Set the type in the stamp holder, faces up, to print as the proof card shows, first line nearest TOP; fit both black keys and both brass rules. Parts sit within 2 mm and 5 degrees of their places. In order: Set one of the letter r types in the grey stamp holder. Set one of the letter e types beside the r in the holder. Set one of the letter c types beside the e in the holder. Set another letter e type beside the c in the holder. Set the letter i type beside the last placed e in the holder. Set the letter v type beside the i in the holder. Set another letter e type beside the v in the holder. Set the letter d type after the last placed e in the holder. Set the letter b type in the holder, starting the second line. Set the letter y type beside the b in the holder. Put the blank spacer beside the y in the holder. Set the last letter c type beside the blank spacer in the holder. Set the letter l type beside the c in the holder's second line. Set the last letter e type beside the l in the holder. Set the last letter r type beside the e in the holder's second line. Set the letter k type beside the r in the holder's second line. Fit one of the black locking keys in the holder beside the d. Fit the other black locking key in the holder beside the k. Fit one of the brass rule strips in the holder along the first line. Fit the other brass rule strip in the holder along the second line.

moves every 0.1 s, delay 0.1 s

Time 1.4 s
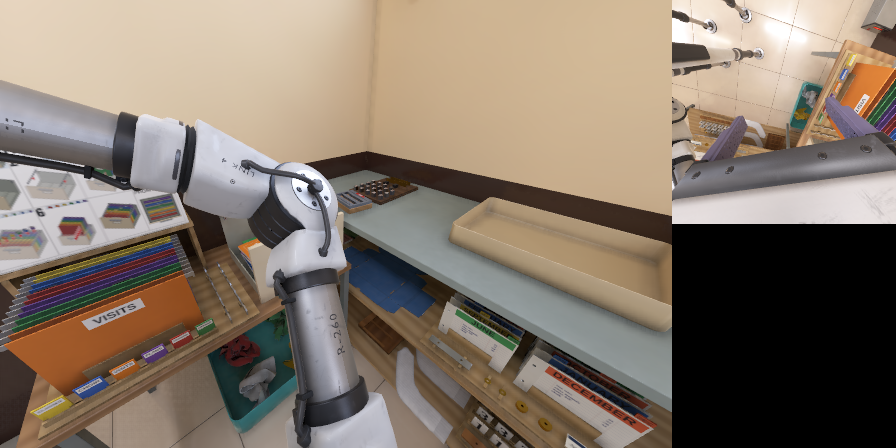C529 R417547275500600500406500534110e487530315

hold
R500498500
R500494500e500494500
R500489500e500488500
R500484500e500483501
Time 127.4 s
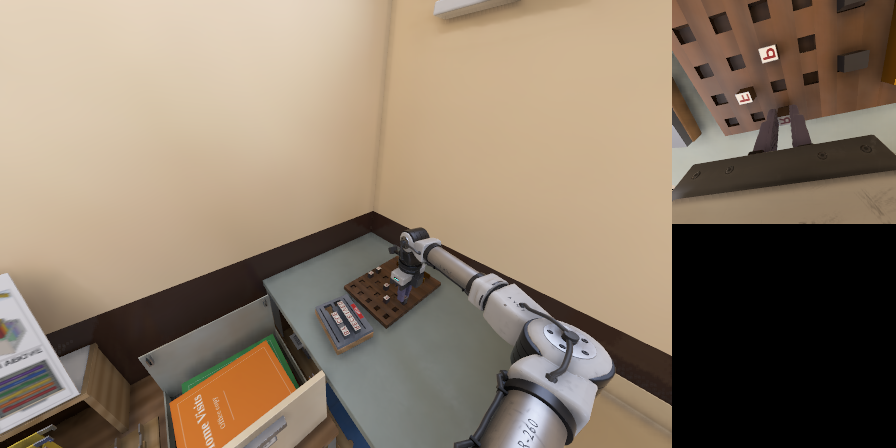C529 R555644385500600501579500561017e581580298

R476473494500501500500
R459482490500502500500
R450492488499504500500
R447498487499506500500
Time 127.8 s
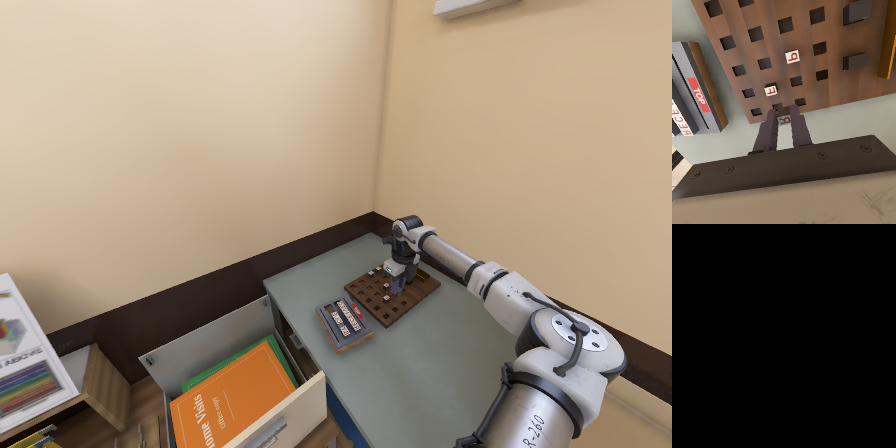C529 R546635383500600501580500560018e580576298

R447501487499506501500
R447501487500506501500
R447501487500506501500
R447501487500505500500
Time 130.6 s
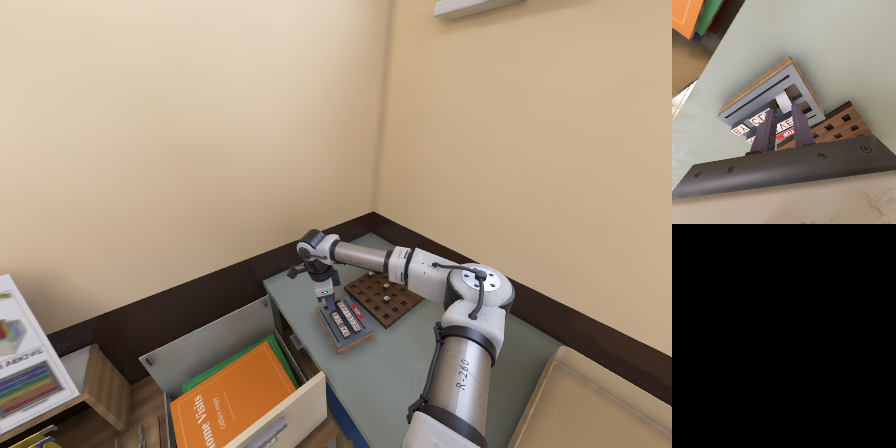C529 R496639371521598504478500598022e559571318

R499502503501475496500e503500498
R500501501501484497500
hold
R500500500
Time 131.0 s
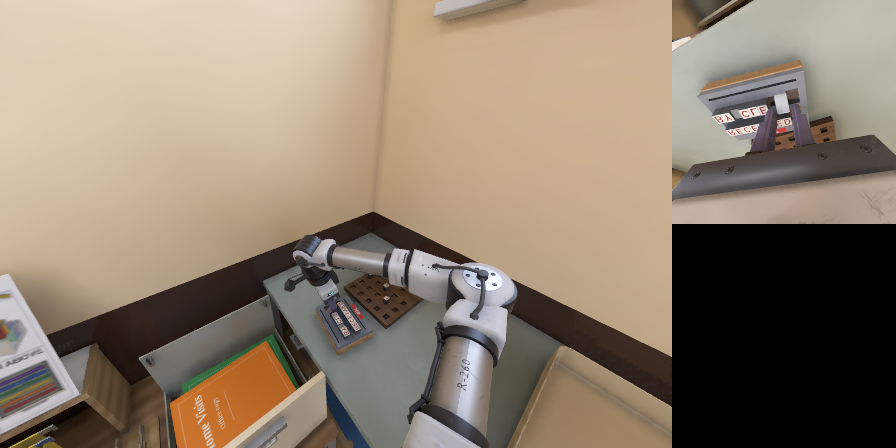C529 R496640372523597512452500588022e560571318

hold
hold
R500502500
R501504501500501500500
R501505501
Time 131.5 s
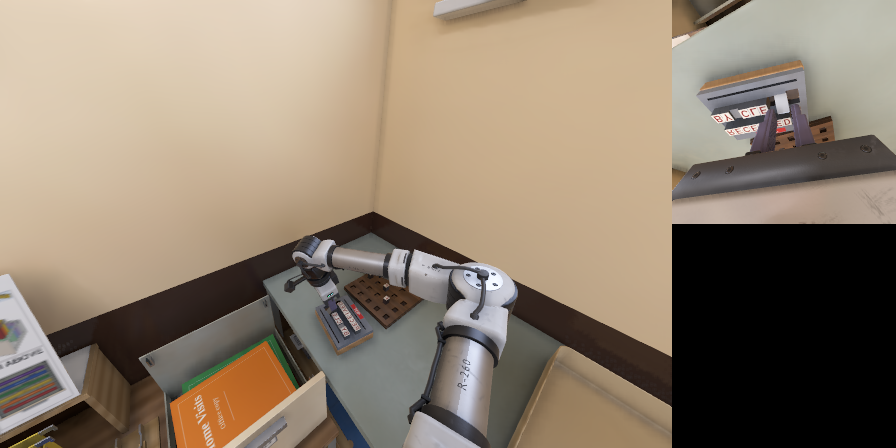C529 R496640372523596513452500588022e560572318

R500505500
R500505500
R500505500
R500506500
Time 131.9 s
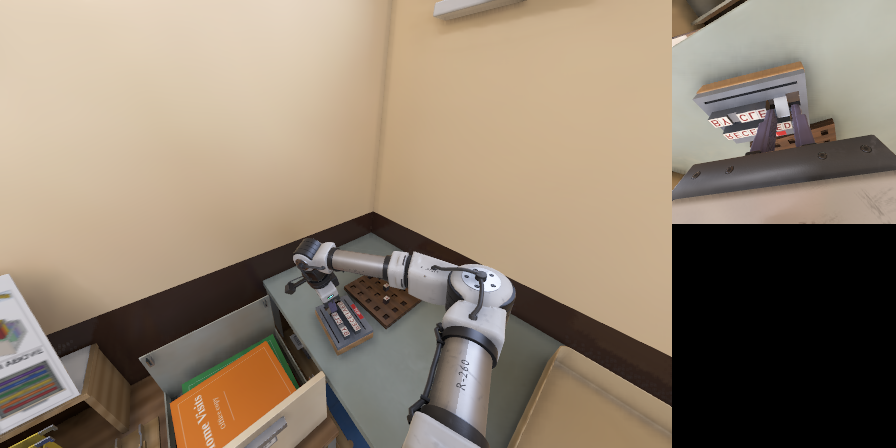C529 R496642372523596513452500588022e560572318

R500506500
R500506500
R500505500
hold
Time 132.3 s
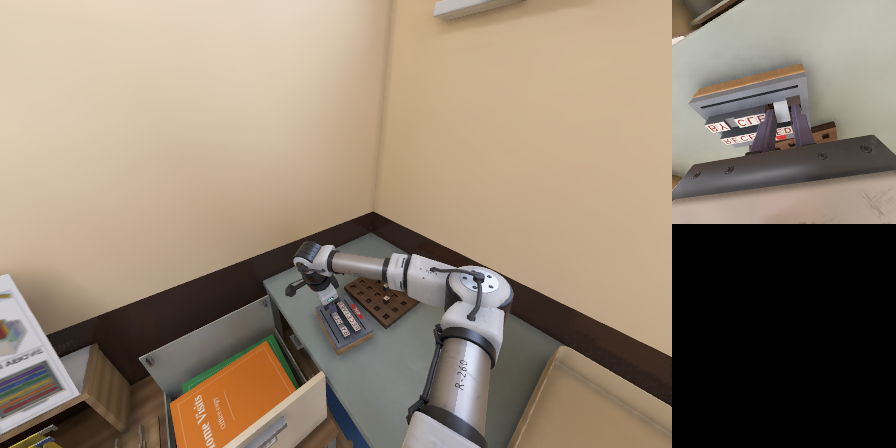C529 R496645372523596513452500588022e559574318

hold
hold
R500500500500500500478
hold
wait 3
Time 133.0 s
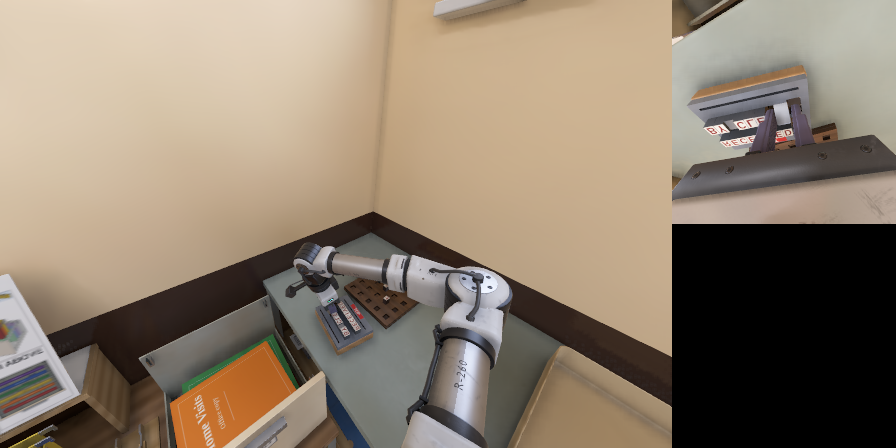C529 R496645372523596513452500588018e559574318

hold
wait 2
R500494500
R500487500
R500479500
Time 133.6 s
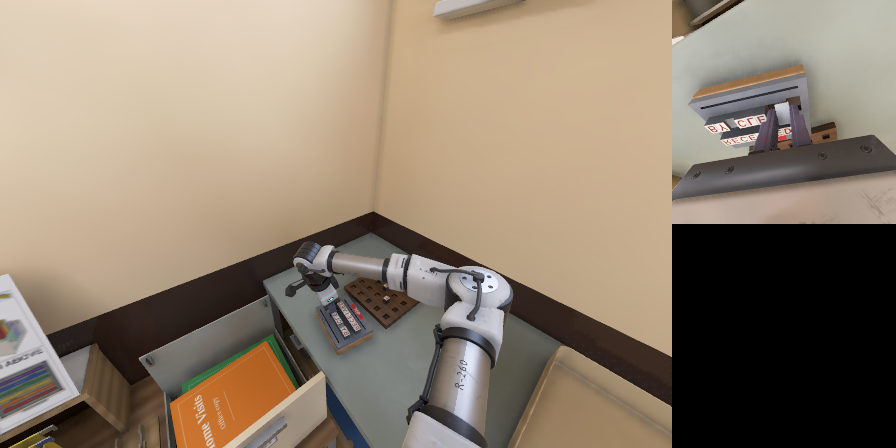C529 R496644372523596513452500588017e559574318

R503474498
R514474493499501501500
R527479487499501502500
R537489483499503505500
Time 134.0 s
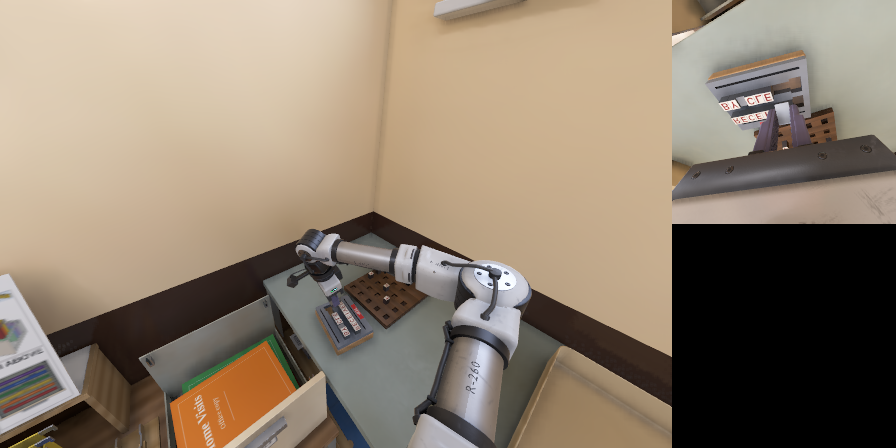C529 R500634370522597512453500588017e562568315

R541498480497505508500
R541503479496507511500
R540504479496508513500e538519455
R540503479496509514500
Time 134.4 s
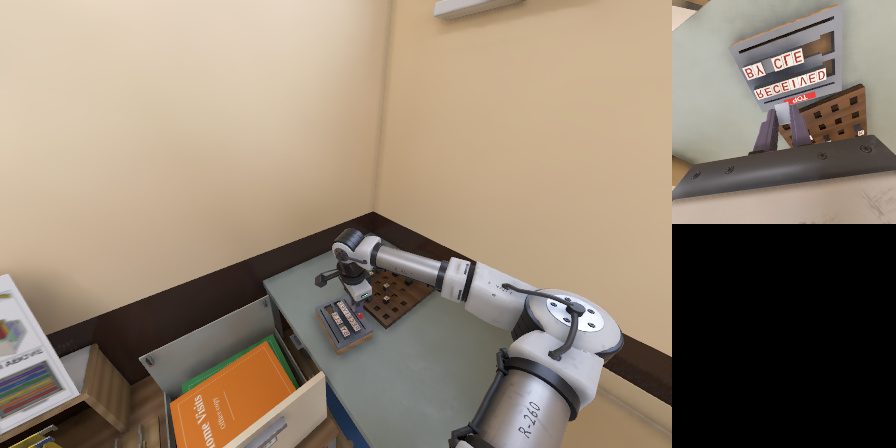C529 R519633361508600506462497592017e581571295

R538503480496510514500
R537503480495510515500
R537502480495509515500
R538502480496509515500
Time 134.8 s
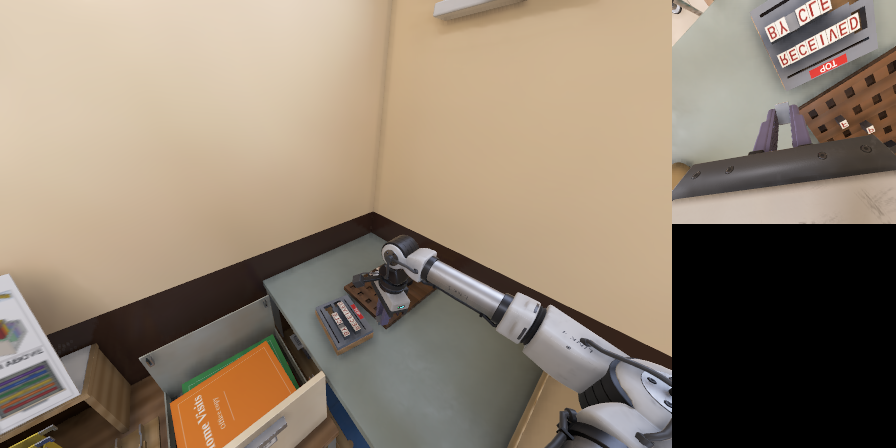C529 R535634352486599500476497597017e592580276

R539502480496509514500
R540503480496509513500
R539505480496508512500
R537513482497506510500
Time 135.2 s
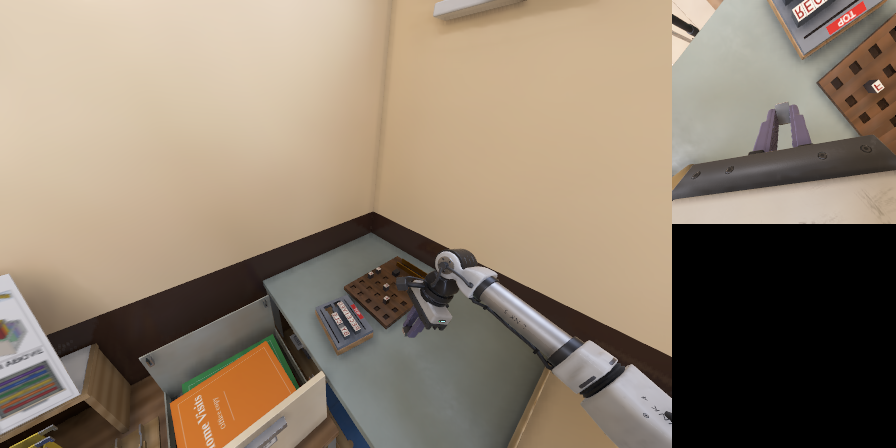C529 R552635344467594498489498599017e596588258

R533522484498504507500
R523530489498502504500
R513534494499501501500
R505530498
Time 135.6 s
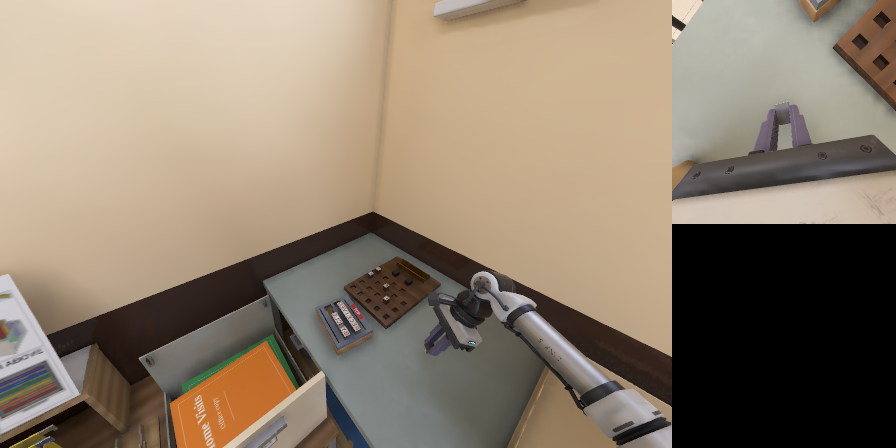C529 R562646339460591497493500600017e597596251

R501522499
R500511500
R500504500
hold
